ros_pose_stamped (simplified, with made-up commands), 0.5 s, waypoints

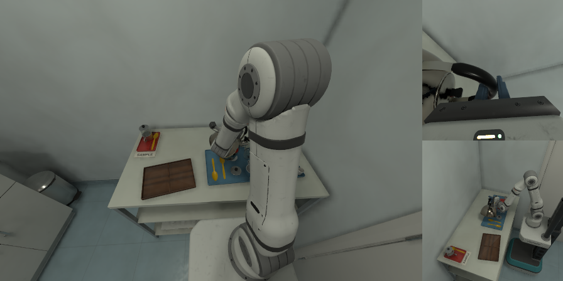R 560 -29 1127, 86 -51 -12, -2 -26 97, 18. Base. Camera 5 146 1571, 69 -4 -72, -6 -100 0
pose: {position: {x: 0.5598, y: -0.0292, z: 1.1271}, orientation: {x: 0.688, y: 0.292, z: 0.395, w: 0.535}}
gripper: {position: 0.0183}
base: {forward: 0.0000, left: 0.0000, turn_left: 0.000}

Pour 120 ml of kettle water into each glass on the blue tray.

pose: {position: {x: 0.5584, y: -0.0409, z: 1.1308}, orientation: {x: 0.706, y: 0.275, z: 0.409, w: 0.509}}
gripper: {position: 0.0000}
base: {forward: 0.0001, left: 0.0000, turn_left: 0.000}
